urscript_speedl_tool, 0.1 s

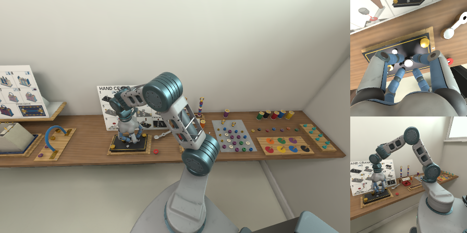R -245 661 491, 0 100 0, 50 0 -87, 38, tips 0 -28 158, 28 0 157, 0 28 157, -28 0 157. Base. Head -43 45. Camera 743, 0 71 71, 100 0 0

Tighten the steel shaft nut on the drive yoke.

speedl(in_tool([-0.002, 0.005, 0.058, 0.03, 0.02, -0.40]), a=5)
rq_move(194)
set_thumb([0.000, 0.000, 0.000])
set_index([0.000, 0.000, 0.000])
set_middle([0.000, 0.000, 0.000])
set_ring([0.000, 0.000, 0.000])
set_base([0.000, 0.000, 0.00])
set_head([0.00, 0.00])
